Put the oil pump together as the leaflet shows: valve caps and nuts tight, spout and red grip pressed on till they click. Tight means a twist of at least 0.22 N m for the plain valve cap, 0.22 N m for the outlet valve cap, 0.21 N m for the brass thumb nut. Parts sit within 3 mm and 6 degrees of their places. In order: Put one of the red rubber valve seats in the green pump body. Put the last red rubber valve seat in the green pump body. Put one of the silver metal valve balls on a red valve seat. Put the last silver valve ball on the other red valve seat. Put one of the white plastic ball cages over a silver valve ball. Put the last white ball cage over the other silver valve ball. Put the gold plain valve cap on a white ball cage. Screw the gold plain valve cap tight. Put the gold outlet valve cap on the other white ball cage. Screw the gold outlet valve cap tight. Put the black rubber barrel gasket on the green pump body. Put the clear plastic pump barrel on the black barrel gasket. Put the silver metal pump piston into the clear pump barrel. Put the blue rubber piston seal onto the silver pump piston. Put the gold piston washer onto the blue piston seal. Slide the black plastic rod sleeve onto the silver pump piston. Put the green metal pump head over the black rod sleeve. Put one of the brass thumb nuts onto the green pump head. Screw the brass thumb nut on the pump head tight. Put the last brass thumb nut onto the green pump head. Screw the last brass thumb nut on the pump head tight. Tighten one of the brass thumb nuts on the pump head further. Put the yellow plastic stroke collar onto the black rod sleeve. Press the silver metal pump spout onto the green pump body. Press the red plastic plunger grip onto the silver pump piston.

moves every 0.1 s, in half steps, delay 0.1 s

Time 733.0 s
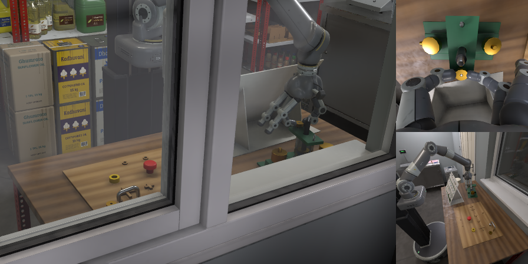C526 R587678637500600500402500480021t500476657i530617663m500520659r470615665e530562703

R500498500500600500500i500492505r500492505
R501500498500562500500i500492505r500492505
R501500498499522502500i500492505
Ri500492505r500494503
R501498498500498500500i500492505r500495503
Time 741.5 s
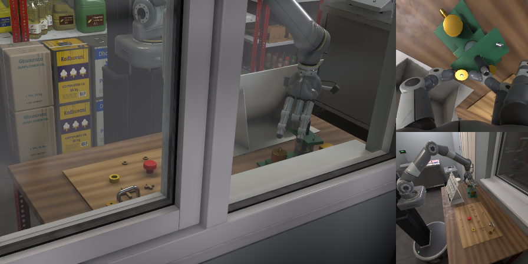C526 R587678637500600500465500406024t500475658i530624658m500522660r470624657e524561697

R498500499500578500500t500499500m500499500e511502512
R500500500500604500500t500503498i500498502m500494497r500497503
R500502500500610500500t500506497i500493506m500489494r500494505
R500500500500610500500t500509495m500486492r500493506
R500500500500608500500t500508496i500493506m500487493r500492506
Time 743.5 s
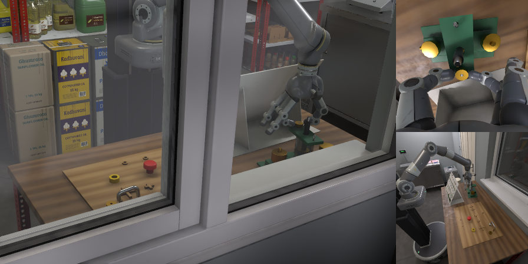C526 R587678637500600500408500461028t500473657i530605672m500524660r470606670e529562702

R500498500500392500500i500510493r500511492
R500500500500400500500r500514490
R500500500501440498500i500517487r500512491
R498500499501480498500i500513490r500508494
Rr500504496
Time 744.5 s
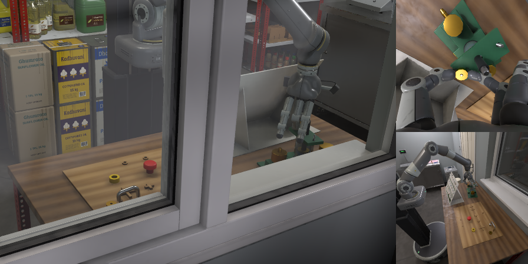C526 R587678637501600500465500406023t500475658i530621660m500521661r470625657e524561697

R498500499502578501500t500502498i500502498m500495497r500498502
R500500500500604500500t500506497i500499501m500490495r500493506e518502521
R501500503499610502500t500509495i500495504m500487492
R500500500500610500500i500492506r500492506
R502500501500608500500t500509496i500491506m500486493r500492506
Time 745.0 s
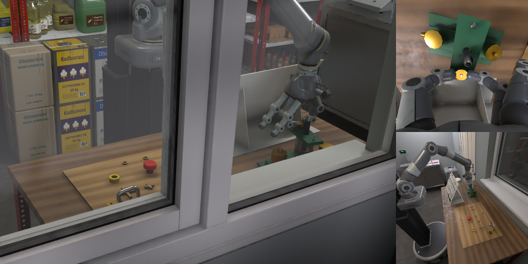C526 R587678637500600501405500470020t500476657i530616664m500519660r470618662e529562702

R500498500500608500500i500492506r500492506
R500498500499600502500i500492505r500492505
R503498499499562502500i500492505r500492505
Ri500496502r500492505
Ri500495503m500485493r500492505
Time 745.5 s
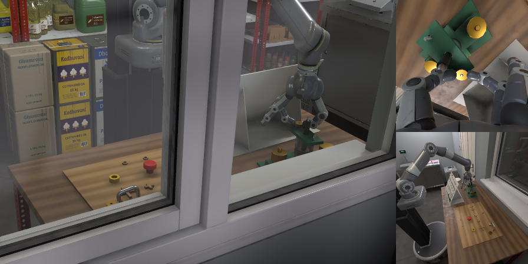C526 R587678637500600501408500539020t500477657i530605672m500520660r470607670e534564707

R501498498498498499500i500495503r500492505
hold
hold
R501500498500518500500t500506497i500499500m500488494
R501500498500528500500t500502499i500501500m500496498r500501499
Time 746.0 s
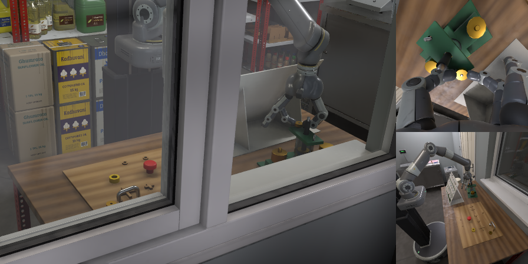C526 R587678637500600500410500544020t500477657i530600675m500520660r470598675e534564708

R503500499500480500500t500499500m500501500
R501500498500422500500t500498500m500502500
R498500499500394500500t500496500m500502500
R500500500500390500500t500496500i500500499m500502500r500501500
R500500500502390501500
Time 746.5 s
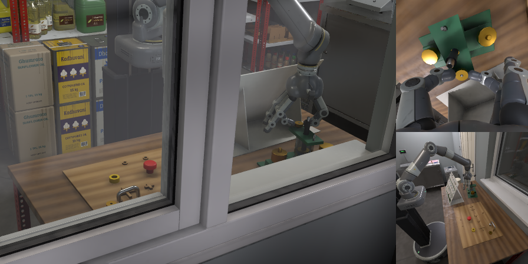C526 R587678637500600500402500482027t500473657i530601675m500524661r470600674e530563704

R500500500500390500500t500498500i500500499
R500500500500392500500t500500501i500512492m500501499r500511493e472492470
R499498502500400500500i500516490r500515491
R498498499500438500500i500516489r500515490
R500500500i500513490r500513490
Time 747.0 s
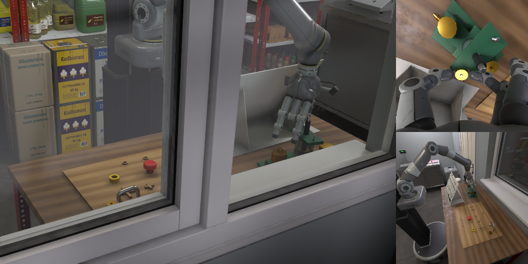C526 R587678637500600500452500413029t500472658i530613667m500525660r470612667e525561697

Ri500509493r500505496
Ri500506495
R498500499500496500500t500505500i500503497m500496501r500509492
R498500499500478500500m500495500r500507494
R500500500500472500500
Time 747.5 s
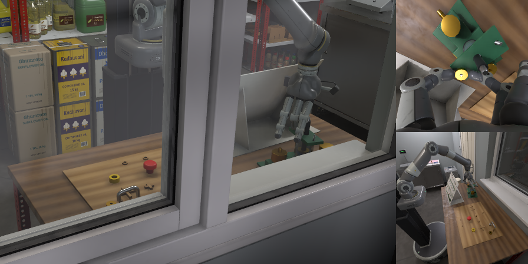C526 R587678637500600500461500408024t500475658i530623658m500522660r470621660e524561696

R498500499500522500500t500499500i500501499m500495500
R498500499500580500500t500502498i500499501m500495498r500501499
R500500500500604500500t500506496i500495504m500490495r500496503
R500500500500608500500t500509495i500493506m500487493r500492507
R500500500500608500500i500492506
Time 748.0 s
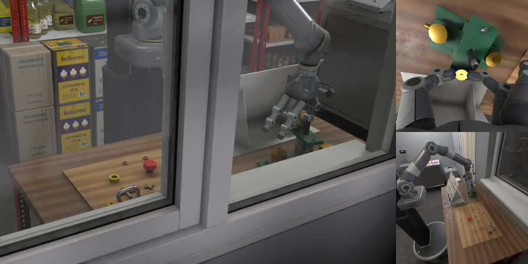C526 R587679637500600500413500451021t500476657i530620660m500520660r470621660e528562701

R500498500500608500500t500509496i500492506m500486493r500492506
R500498500500608500500i500492506r500492506
R501498498500600500500i500492505r500492505
R501498498498562499500i500492505r500492505
R501498498498520499500i500492505r500492505
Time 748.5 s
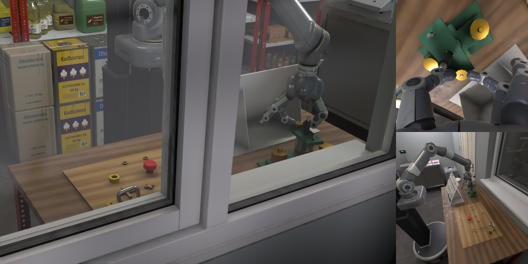C526 R587679637500600500407500537020t500476657i530608669m500520659r470609669e534564707

R501498498500502500500i500492505r500492505
Ri500492504r500493504
Ri500492504
R501498498500502500500t500506497i500495502m500489495r500499501
R501498498500518500500t500502499i500502500m500496499r500502499
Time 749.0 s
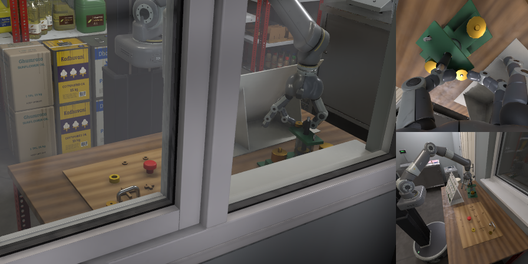C526 R587679637500600500408500540020t500476657i530597675m500520660r470600674e534564708

R501498498500526500500t500499500i500505498m500501500
R501500498500480500500t500498500m500502500
R500500500500420500500t500496500m500502499
R498500499500394500500m500502499
R500500500500390500500
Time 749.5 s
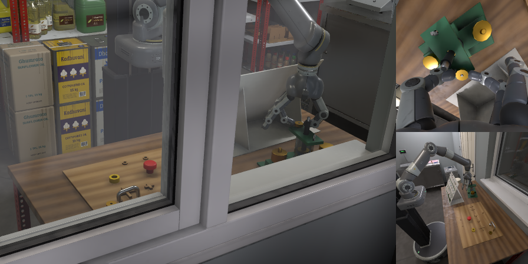C526 R587678637500600500401500512026t500474657i530602673m500524660r470602673e533564706

R500500500500392500500
R500498500500392500500i500505497m500501500r500506497
R500498500500392500500i500514491r500513491e470494469
R500500500500400500500i500516489r500516488
R500500500502438501500i500515489r500512491
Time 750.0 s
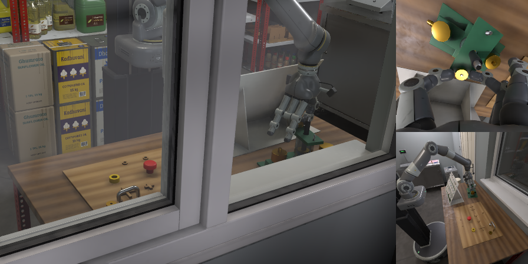C526 R587678637500600499446499416029t500472657i530613666m500525659r470611668e525561697

R499500502502480501500t500501500i500510492r500512491
Ri500507495r500507494
Ri500504497r500505496
R500500500501498498500t500504501m500497501r500505496
R500500500500480500500t500505501m500496501
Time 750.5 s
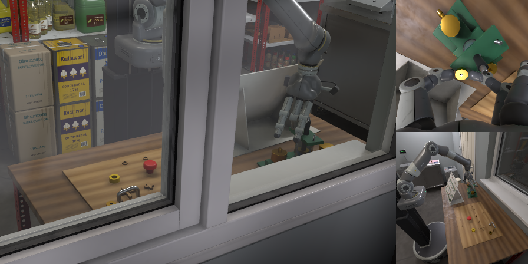C526 R587678637500600500455500411028t500473658i530625657m500524660r470623659e524561697

R500500500500472500500m500496500
R498500499500520500500t500499500m500495500
R498500499500578500500t500500498m500497498r500501499
R500500500500604500500t500504497i500497503m500492496r500498502
R500500500500610500500t500509495i500493506m500488493r500494505
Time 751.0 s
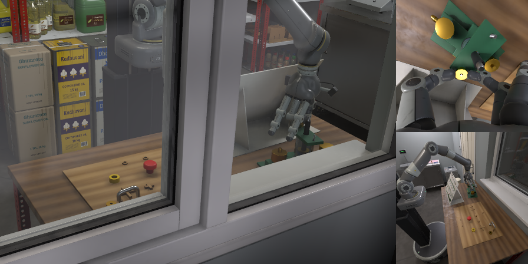C526 R587678637500600500433500426023t500475658i530625657m500521660r470623659e525561698

R500500500500608500500i500491507m500487493r500491507
R500498500500608500500t500509496i500490508m500487494r500490507
R501498498500608500500i500493505r500493505
R501498498500600500500i500496503
R501498498499562502500r500501499
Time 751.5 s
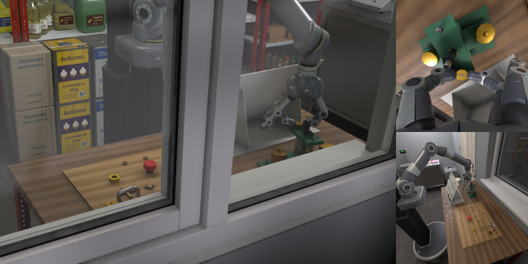C526 R587679637500600501405500530020t500477657i530608670m500520660r470606671e533564706

R501498498497520501500m500486494
hold
R500498500500498500500
R501498498500502500500t500506498m500489495r500504498
R501498498500520500500t500502499m500496498r500502499
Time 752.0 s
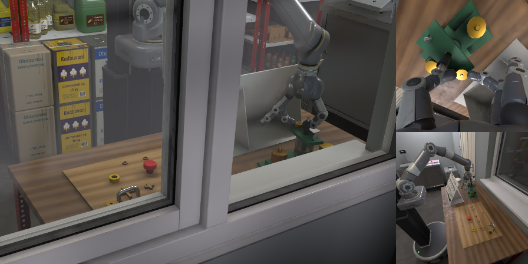C526 R587678637500600500408500540020t500477657i530609670m500521660r470604673e534564708

R500500500500526500500t500499500m500501500r500501500
R500500500500478500500t500498500m500502500
R498500499500422500500t500496500m500502500
R498500499500396500500m500502500
R500500500500392500500i500502499r500503499
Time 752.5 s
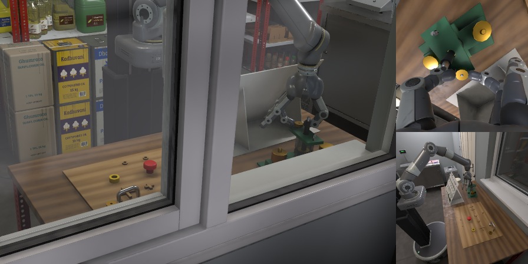C526 R587678637500600500401500513026t500474657i530609670m500524660r470604673e533564706

R502500501502392501500t500498500
R500500500500392500500t500499500i500505496r500506496
R498500499500392500500i500510492r500508494
R500498500500400500500m500501500r500511492
R500500500500438500500i500509493r500509493
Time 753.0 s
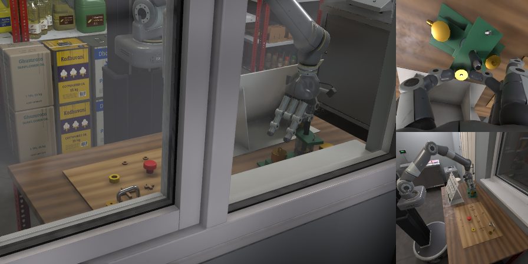C526 R587678637500600500446500416029t500472657i530612668m500525660r470610669e525561698

R500500500502480501500r500514489
R499500502i500513489
Ri500510491
R500500500500498500500t500504501i500509492m500495500r500506495
R500500500500480500500t500505501
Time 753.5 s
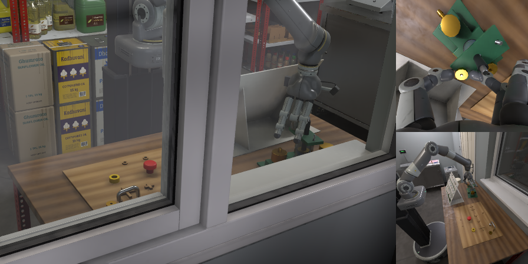C526 R587678637499600500455500411029t500473657i530620661m500525660r470623658e525562697

R500500500501472498500m500495500e487498487
R498500499501520498500t500504500m500499500
R498500499500578500500t500501498i500503497m500495497r500499501
R500500500499604502500t500505496i500499501m500489494r500495504
R501500498500610500500t500507495i500495504m500485492r500492506
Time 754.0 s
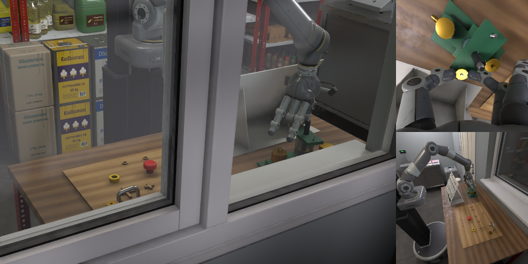C526 R587678637500600500433500426022t500475658i530620661m500521660r470624657e525561698

R501500498500610500500i500493506m500486493r500493506
R501498498500608500500t500508497i500492506m500486494r500492506
R503498499500608500500i500492506r500492506
R501498498499600502500i500494504r500492506
R501498498499562502500i500496503r500492505
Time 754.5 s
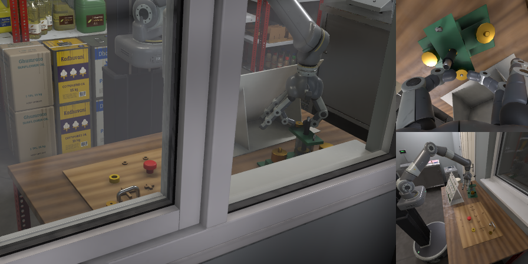C526 R587679637500600501404500530020t500476657i530610669m500520660r470611668e533564707

Rt500508496r500492505
Ri500498501
Ri500499500r500494503
R501498498498502499500t500506497m500489495r500496502
R501498498500520500500t500502499i500502499m500496498r500501500
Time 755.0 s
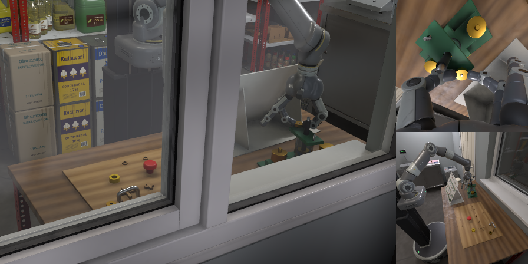C526 R587679637500600500408500540020t500477657i530607671m500520660r470601673e534564708

R501498498500526500500t500499500i500499501m500501500r500504498
R501500498500478500500t500498500i500499501m500502500
R499500497500422500500t500496500i500500501m500502500
R499500497500396500500m500502500e471486467
R500498500500390500500t500497500
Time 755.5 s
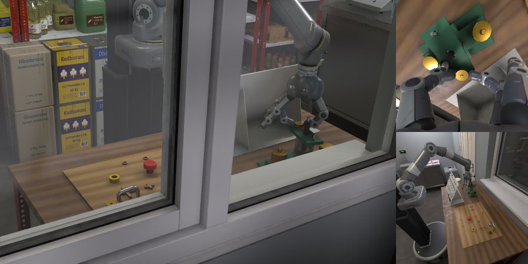C526 R587679637500600500400500502027t500474657i530608670m500524661r470605672e531563704

R499498502500392500500
R499500502500392500500t500499500i500506495m500501499r500507495
R500500500502392501500i500509493r500513491
R500500500502400501500t500500501i500513490m500501500r500514490
R500500500501438498500i500511491r500512491
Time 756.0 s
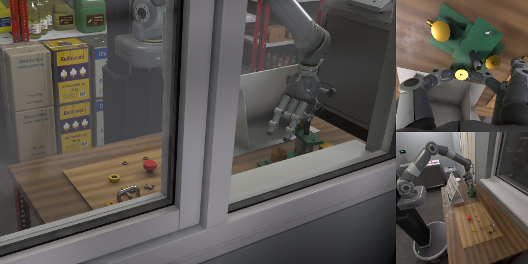C526 R587678637499600500439500421029t500472657i530614666m500525660r470614666e526561699

R500500500501480498500i500508493r500508494
Rr500505496
Rr500502498
R499500502500498500500t500505500i500502499m500496500
R499500502500480500500m500495500r500501499
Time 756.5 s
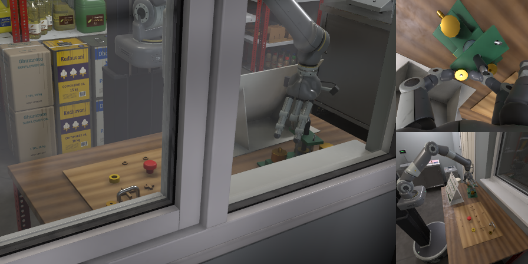C526 R587679637500600500455500411029t500473658i530624657m500525660r470624658e524561697

R500500500500472500500t500505500m500495500
R499500497500520500500t500504500m500498500
R498500499500578500500t500501498i500498502m500495497r500498501
R498500499500604500500t500505497i500495505m500490495r500494505
R501500498500610500500t500507495i500493506m500486492r500493506
